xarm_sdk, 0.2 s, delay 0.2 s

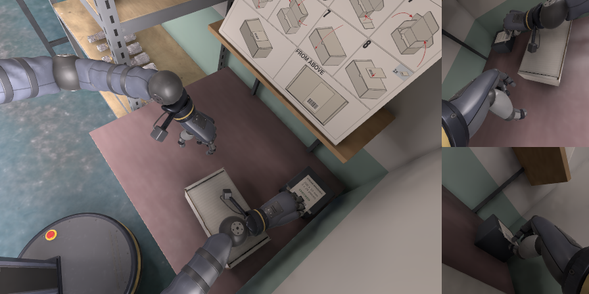R 814 -99 859, 73 -9 -68, 68 22 70, 0, tips 15 37 124, 16 58 126, 6 44 74, -10 40 66, -22 39 60. L 582 130 914, -12 3 -99, -85 52 12, 41, tips 15 -8 124, 15 -85 125, 6 -44 74, -10 -40 66, -22 -39 59. Base. Camera 470 -164 1528, 26 40 -88, 93 -34 13
right.set_servo_cartesian([813.8, -99.5, 858.9, 133.9, 12.6, 94.9])
right.set_gripper_position(0)
right.move_thumb(15.3, 36.9, 124.5)
right.move_index(15.8, 57.7, 125.9)
right.move_middle(6.0, 43.7, 74.5)
right.move_ring(-10.0, 39.8, 66.3)
right.move_little(-21.5, 38.9, 60.0)
left.set_servo_cartesian([582.5, 129.9, 914.0, 173.0, -2.0, -121.4])
left.set_gripper_position(367)
left.move_thumb(15.3, -7.8, 124.5)
left.move_index(14.9, -85.0, 125.1)
left.move_middle(6.4, -43.6, 73.9)
left.move_ring(-10.2, -40.1, 66.0)
left.move_little(-21.6, -39.1, 59.1)
base.move(0.0, 0.0, 0.0)

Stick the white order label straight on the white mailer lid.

right.set_servo_cartesian([814.0, -99.6, 858.3, 133.9, 12.6, 94.9])
right.move_thumb(16.4, 50.1, 119.3)
right.move_index(18.9, 41.2, 119.7)
right.move_middle(6.0, 43.8, 69.7)
right.move_ring(-9.9, 40.1, 61.5)
right.move_little(-20.3, 39.9, 55.3)
left.set_servo_cartesian([582.6, 129.9, 914.0, 173.0, -2.0, -121.4])
left.set_gripper_position(373)
left.move_thumb(15.3, -7.8, 124.4)
left.move_index(14.9, -85.3, 125.1)
left.move_middle(5.7, -43.8, 73.6)
left.move_ring(-10.3, -40.2, 65.8)
left.move_little(-21.4, -39.0, 59.1)
